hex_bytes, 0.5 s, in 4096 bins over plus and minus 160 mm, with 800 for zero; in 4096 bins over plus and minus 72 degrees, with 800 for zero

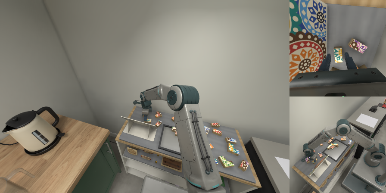R 11 678 578, 0 100 0, 16 0 99, 41. Base. Camera 1555, 0 62 78, 100 0 0

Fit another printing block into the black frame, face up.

8068028138088087FD9FC800800800
